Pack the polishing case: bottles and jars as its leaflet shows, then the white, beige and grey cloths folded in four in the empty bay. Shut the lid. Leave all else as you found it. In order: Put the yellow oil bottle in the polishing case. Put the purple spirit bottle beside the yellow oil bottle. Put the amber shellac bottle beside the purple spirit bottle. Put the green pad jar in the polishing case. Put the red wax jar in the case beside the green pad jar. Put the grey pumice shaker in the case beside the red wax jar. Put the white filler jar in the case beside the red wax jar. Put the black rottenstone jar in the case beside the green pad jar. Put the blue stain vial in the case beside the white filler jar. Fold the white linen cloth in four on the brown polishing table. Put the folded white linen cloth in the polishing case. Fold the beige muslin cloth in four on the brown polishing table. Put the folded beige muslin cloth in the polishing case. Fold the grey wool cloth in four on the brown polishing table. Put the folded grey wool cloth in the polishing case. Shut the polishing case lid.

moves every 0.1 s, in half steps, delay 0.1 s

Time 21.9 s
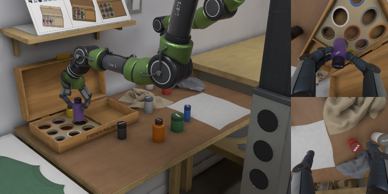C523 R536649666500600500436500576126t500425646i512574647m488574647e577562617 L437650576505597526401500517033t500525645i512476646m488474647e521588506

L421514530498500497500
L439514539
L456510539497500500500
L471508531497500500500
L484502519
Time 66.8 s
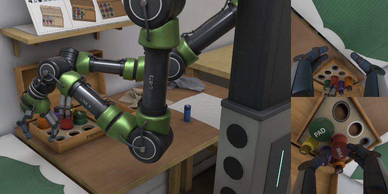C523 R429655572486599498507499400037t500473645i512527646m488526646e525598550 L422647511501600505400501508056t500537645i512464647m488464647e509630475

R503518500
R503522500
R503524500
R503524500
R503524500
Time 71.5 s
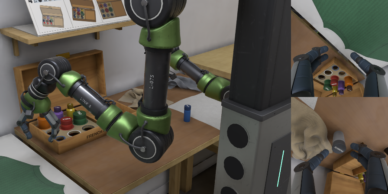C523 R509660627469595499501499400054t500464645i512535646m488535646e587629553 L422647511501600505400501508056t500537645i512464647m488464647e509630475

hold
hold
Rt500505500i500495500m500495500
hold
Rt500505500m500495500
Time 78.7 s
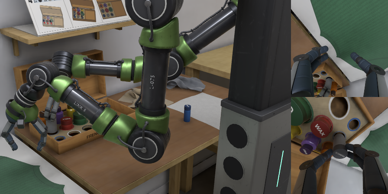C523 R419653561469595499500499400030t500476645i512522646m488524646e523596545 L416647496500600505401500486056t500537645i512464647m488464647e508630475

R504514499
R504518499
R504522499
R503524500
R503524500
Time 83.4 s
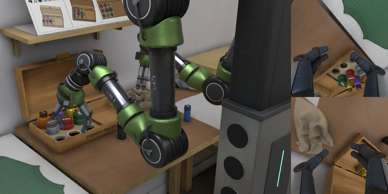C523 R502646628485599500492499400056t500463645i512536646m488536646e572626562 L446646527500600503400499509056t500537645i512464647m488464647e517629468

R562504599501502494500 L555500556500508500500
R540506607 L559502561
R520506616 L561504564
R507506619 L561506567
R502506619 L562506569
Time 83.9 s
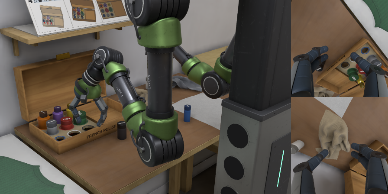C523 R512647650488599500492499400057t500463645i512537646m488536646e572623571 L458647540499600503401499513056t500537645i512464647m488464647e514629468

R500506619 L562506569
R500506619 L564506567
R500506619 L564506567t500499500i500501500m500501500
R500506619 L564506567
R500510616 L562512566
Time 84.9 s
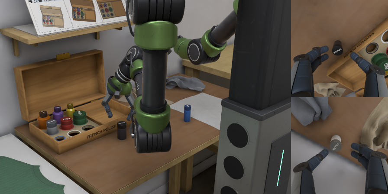C523 R512657696488599500491499400057t500463645i512537646m488536646e561602603 L481656566499600503401499513055t500536645i512465647m488464647e510630481

R496552508 L506554505
R498528501
hold
R500502497
Rt500505500i500495500m500495500 L500500497t500495500i500505500m500505500
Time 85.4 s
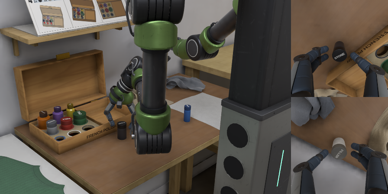C523 R511665698488599500491499400057t500463645i512537646m488536646e560599606 L483665568500600503401499513055t500536645i512465647m488464647e510630480

hold
Rm500495500 Lt500495500i500505500m500505500
Rt500504500i500495500m500495500 Lt500495500i500505500m500505500
Rt500504500m500495500 Lt500495500i500505500m500505500
Rt500504500i500495500m500495500 Lt500495500i500505500m500506500
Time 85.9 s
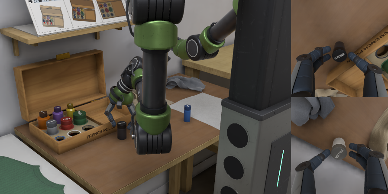C523 R511665698488599501491500400045t500469645i512531646m488530647e560599605 L483665568500600503401499513042t500530645i512471647m488471647e510630480

Rt500504500i500496500m500495500 Lt500495500i500505500m500506500
Rt500504500i500496500m500495500 Lt500495500i500505500m500506500
Rt500504500i500496500m500495500 Lt500495500i500505500m500506500
Rt500499500i500496500m500499500 Lt500501500i500505500m500502500
Ri500496500m500500499 Lt500497499i500503499m500503499
Ri500496500 Lt500490497i500506498m500507498
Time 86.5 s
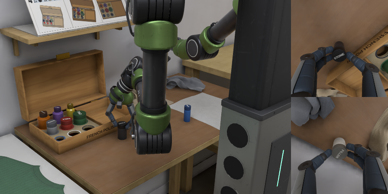C523 R511665698488599501491500400035t500473645i512524646m488525647e560599605 L483665568500600503401499513030t500525646i512477647m488478647e510630480

Ri500496500 Lt500484494i500509496m500511496
Ri500501500 Lt500484494i500511496m500511496
Rt500505499i500498499m500497500 Lt500485495i500512496m500512496
Rt500507499i500496499m500495500 Lt500486496m500513496
Rm500495499
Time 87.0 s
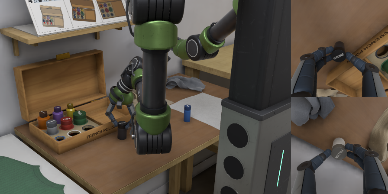C523 R511665698488599501491500400035t500471645i512522646m488525646e560599605 L483665568500600503401499513027t500522644i512478646m488478647e510630480

Rt500507499i500494499m500494499
Rt500508498i500493498m500493498
Rt500509497
Rt500511497i500492498m500491498
hold
Ri500491498m500490498
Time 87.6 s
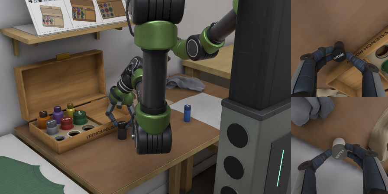C523 R511665698488599501491500400032t500474645i512521646m488524646e560599605 L483665568500600503401499513027t500522645i512478646m488478647e510630480

Rt500511497
Ri500491497m500490497
hold
R499498496t500512497
Ri500491497m500490497 L498498497
Rm500489497
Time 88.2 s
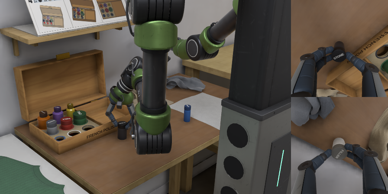C523 R511665698488599501491500400031t500474645i512520646m488523646e560599605 L483665568500600503401499513027t500522645i512478646m488478647e510630480

Rt500513497i500490497
hold
Rt500514496
hold
Ri500489497m500488497 L500494497
L500474497
L499450498
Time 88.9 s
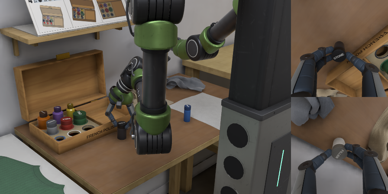C523 R511665698488599501491500400031t500474645i512520646m488523646e560599605 L482665567500600503401499513027t500522645i512478646m488478647e510630480

L493422497502500499500
L482408498
L454416501
L424438503
L399464507
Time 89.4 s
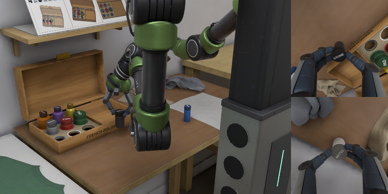C523 R511665698488599501491500400031t500474645i512520646m488523646e560599605 L479650568500600504401500514027t500522645i512478646m488478647e509629485

L386482506
L386494506
L395504505
L421522503
L447538501
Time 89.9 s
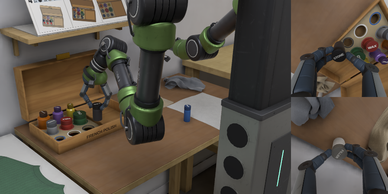C523 R511665698488599501491499400031t500474645i512520646m488523646e560599605 L457646569501600504401500514027t500522645i512478646m488478647e503628493

L472544498
L486540498
R500498497 L495526496
L499512498
hold
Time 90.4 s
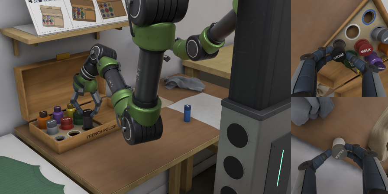C523 R511665698488599501491500400031t500474645i512520646m488523646e560599605 L450654570500600504401500514027t500522645i512478646m488478647e502628492

hold
hold
L500500500499502498500
L498502501498502497500
L498506501498500497500
Rm500487496 L500508500
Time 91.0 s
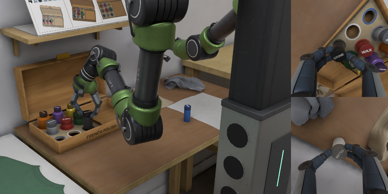C523 R511665698488599501491500400031t500474645i512520646m488523646e560599605 L450655570501600503401501514027t500522645i512478646m488478647e502628492

L502514499
L502520499
L500524497
L500526497
L500526497
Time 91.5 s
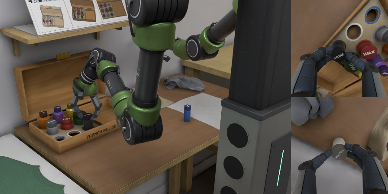C523 R511665698488599501491499400031t500474645i512520646m488523646e560599605 L450658570502600502401502514027t500522645i512478646m488478647e502628492

L502526499
hold
L500508497
L500502497
L500500497
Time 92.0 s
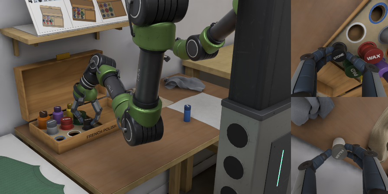C523 R511665698488599501491500400031t500474645i512520646m488523646e560599605 L450663570502600502401502514027t500522645i512478646m488478647e503628491

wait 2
Lt500493498i500506498m500507498
L502498499t500501500i500501500m500501500
Lt500501500i500499500m500498500
Lt500502500i500497500m500497500
Lt500503500i500496500m500496500
Lt500506500i500494500m500494500
hold
Li500497500
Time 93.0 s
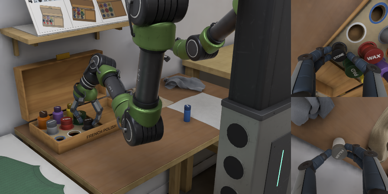C523 R511665698488599501491499400031t500474645i512520646m488523646e560599605 L450663570502600502401502514039t500528645i512472647m488472647e503628491

hold
hold
R502474496 L500480497
R504448492 L499460496
R504420482 L496438491
R507408465 L493432480
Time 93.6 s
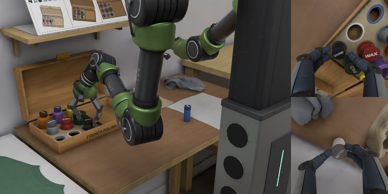C523 R511661697488599501491500400031t500474645i512520646m488523646e560600605 L450659570502600502401501514043t500530645i512470647m488470647e502628491

R509422437500496500500 L486440461500498500500
R510446409500494500500 L479458441502494499500
R510470387500492500500 L472474427502492499500
R511480379500490500500 L470484421503490500500
R511488376500490500500 L469486419501490502500
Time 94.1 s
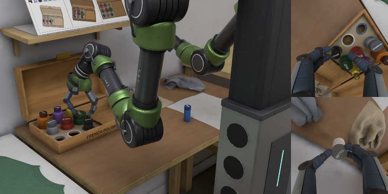C523 R513648682487599501494500400031t500474645i512520646m488523646e564610594 L446649561502600503401502511043t500530645i512470647m488470647e502628489

R511490376499490498500 L470488418501490502500
R511492376499490498500 L470490421501490502500
R510492377499490498500 L469492419501490502500
R501492376500490500500 L469492419501490502500
R491490378500492500500 L469492419501490502500
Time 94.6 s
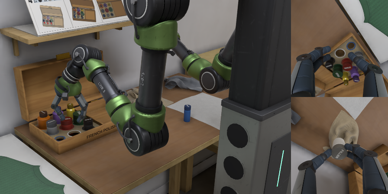C523 R515646656488599501502501400031t500474645i512520646m488523646e571621576 L439647544501600505400501503043t500530645i512470647m488470647e505629481

R476490382498494501500 L467494420500492500500
R460492386 L464496420498492501500
R446492391 L463498421498492501500
R437492395 L463500421498490501500
R432492399 L463500421500490500500
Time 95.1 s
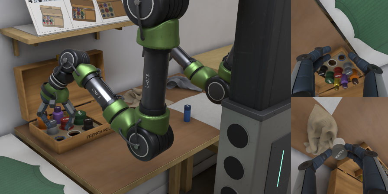C523 R507645632487599500505501400031t500474645i512520646m488523646e575626564 L431646527500600505400501497043t500530645i512470647m488470647e508630477

R430494400 L463500421500490500500
R430492400 L463500421500490500500
R430492400 L463502421498490501500
R430492400 L463502421498490501500
R431492402 L463502421498492501500
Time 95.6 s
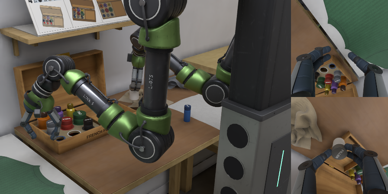C523 R492643611488599500505501400031t500474645i512520646m488523646e570626559 L423647511500600505401501490043t500530645i512470647m488470647e509630475

R434492405 L465500424500492500500
R438492411 L467500430501492502500
R444494427 L472500441501492502500
R452494441t500513497m500486495 L479500454498494501500
R447496440 L488498469
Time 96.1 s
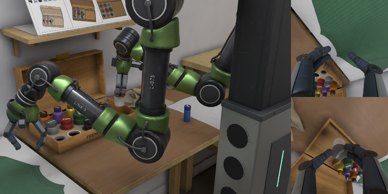C523 R479642593488599500505501400031t500474645i512520646m488523646e563624555 L416647496500600506401501484043t500530645i512470647m488470647e508630475

R436496433 L495498484
R423496425
R415496421
R410496420
R408498421
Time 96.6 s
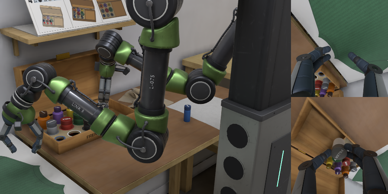C523 R463642578488599500505500400031t500473645i512520646m488522646e552619551 L414647493500600505401501483043t500530645i512470647m488470647e507630475

R408498421
R412500423
R420514430
R431530442
R453548462
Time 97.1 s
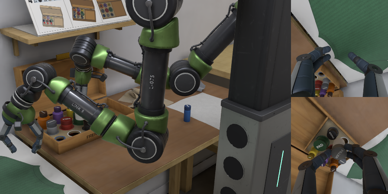C523 R444644562488599500505500400031t500473645i512520646m488522646e537610546 L414647493500600505401500483043t500530645i512470647m488470647e507630475

R475558479
R490556493
R496544498
R500526500
hold
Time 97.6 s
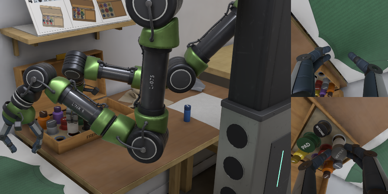C523 R439654559488599500505500400031t500473645i512520646m488522646e533606544 L414647493500600505401500483043t500530645i512470647m488470647e507630475

hold
hold
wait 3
R506498501 L504498502
hold
hold
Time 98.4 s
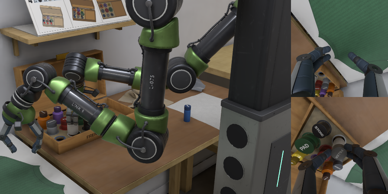C523 R439655559488599500505500400031t500473645i512520646m488522646e533607544 L414647494500600505401500483043t500530645i512470647m488470647e507630475

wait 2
R504498499500500497500
R506498501499500496500
R506500501499500496500
R506506501
R504514499
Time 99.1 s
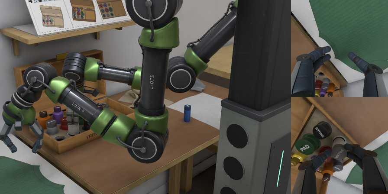C523 R439656559490599499505500400031t500473645i512520646m488522646e533606544 L414647494500600505401500483043t500530645i512470647m488470647e507630475

R503520500 L504496499
R503524500
R503524500
R503524500
R504524499
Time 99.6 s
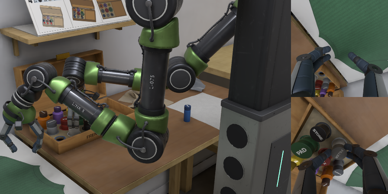C523 R440660559490600499505500400031t500473645i512520646m488522646e533606544 L414647494500600505401500483043t500530645i512470647m488470647e507630475

hold
R504508499
hold
hold
R503498500t500511497i500493498m500491497
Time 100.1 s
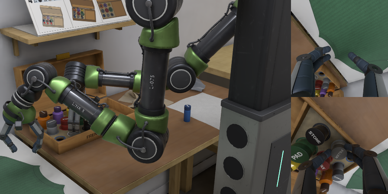C523 R440663559490599499505500400031t500473645i512520646m488522646e533606544 L415647494500600505401500483043t500530645i512470647m488470647e507630475

R503496500t500504499i500498499m500497499
Rt500499500i500501500m500501500
Rt500498500i500502500m500502500
Rt500497500i500503500m500503500
Rt500496500i500504500m500504500
Rt500494500i500510500m500506500
Rt500497500
Rt500499500m500504500
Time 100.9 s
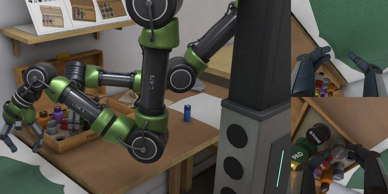C523 R440663559490599499505500400045t500467645i512528647m488529646e533606544 L414647494500600505401500483043t500530645i512470647m488470647e507630475

hold
R503484500
R503462500
R512440503
R529426509
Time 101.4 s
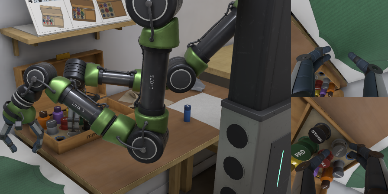C523 R440660559490599499505500400049t500466645i512532647m488532646e533606544 L414647494500600505401500483043t500530645i512470647m488470647e507630475

R556432519
R583448529 L503498500
R604468538
R612478542
R613486544
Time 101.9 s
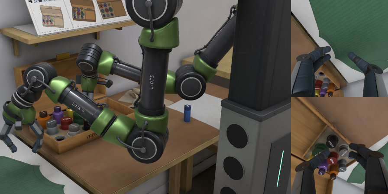C523 R454648564489599499505500400049t500466645i512532647m488532646e542614546 L414647494500600505401501483043t500530645i512470647m488470647e507630475

R613490544
R612496545500502500500
R613498547501504502500
R613500547500504503500
R614500548501504504500
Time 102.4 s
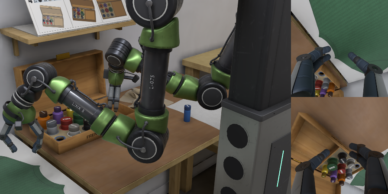C523 R477647574489599499504500400049t500466645i512532647m488532646e561624549 L414647494500600505401501483043t500530645i512470647m488470647e507630475

R612502550
R612502550501502504500
R611502548t500501500i500499500
R611502548501504504500
R611502548
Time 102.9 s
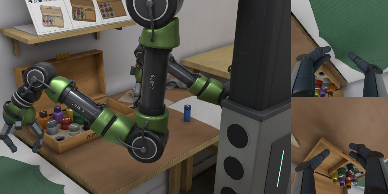C523 R500648584485599499502500400048t500467645i512532647m488532646e582629548 L414647494500600505401501483043t500530645i512470647m488470647e507630475

R611502548501504504500
R611500548
R611500548501504504500
R611500548m500499500
R611502548502504503500
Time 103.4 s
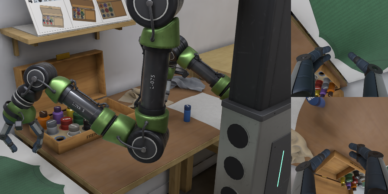C523 R523648595482598500500500400048t500467645i512531647m488532646e601630543 L415647494500600505401500483043t500530645i512470647m488470647e507630475

R610506546502504503500
R607514546501504504500
R593530539
R570550528
R546564519
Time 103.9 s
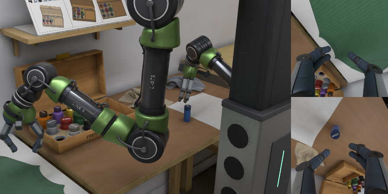C523 R544651604479598500498499400047t500467645i512531647m488531646e611627530 L415647494500600505401500483043t500530645i512470647m488470647e507630475

R527566510
R516552505
R508530501
hold
hold
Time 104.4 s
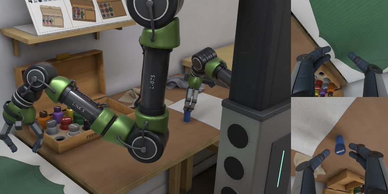C523 R549662606479598500497500400047t500467645i512531647m488531646e613625523 L415647494500600505401500483043t500530645i512470647m488470647e507630475

Rt500505500i500495500m500496500
R502500499
Rt500505500i500495500m500496500
Rt500505500i500495500m500496500
Rt500505500i500495500m500496500
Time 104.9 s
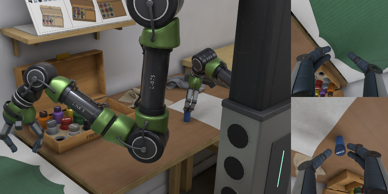C523 R549662606480598500497500400038t500472645i512526647m488527646e613625523 L415647494500600505401500483043t500530645i512470647m488470647e507630475

Rt500505500i500495500m500496500
Rt500505500i500495500m500496500
Rt500505500i500495500m500496500
Rt500505500i500495500m500496500
Rt500502500i500495500m500496501
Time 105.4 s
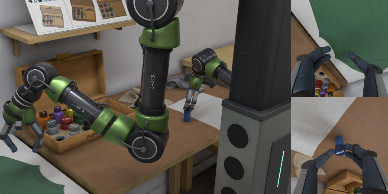C523 R549662606480598500497500400024t500480646i512520647m488521646e613625523 L415647494500600505401500483043t500530645i512470647m488470647e507630475

Rt500499500i500500499m500496501
Ri500500499m500496500
Rm500494500
Rt500502500i500499500m500499500
Rt500507498i500496499m500496499
Rt500509497i500494499m500495498
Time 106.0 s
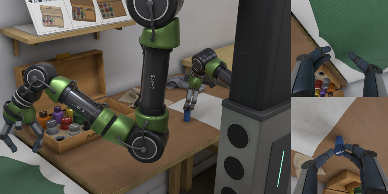C523 R549662606480598500497500400023t500478646i512519646m488517647e613625523 L415647494500600505401500483043t500530645i512470647m488470647e507630475

Ri500494498m500494497
Rt500509497i500493498m500493497
Rt500510497i500492498m500492497
Ri500492497
hold
